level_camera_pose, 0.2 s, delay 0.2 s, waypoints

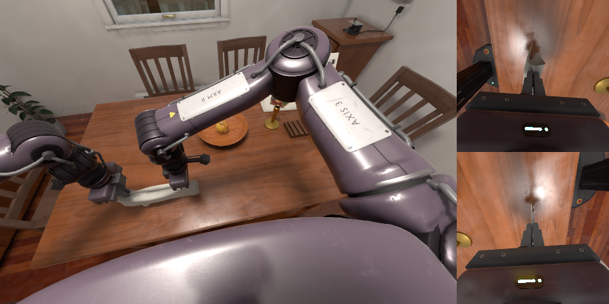R -152 518 216, 0 100 0, 20 0 -98, 2. L -356 518 176, 0 100 0, -20 0 98, 2. Base. Head -12 56. Camera 665, 0 83 56, 100 0 0
R462630304500600500520500402002 L411629294500600500480500598002 B500500500 E500500

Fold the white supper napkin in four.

R462628304500600500520500402000 L411625294500600499480501598003
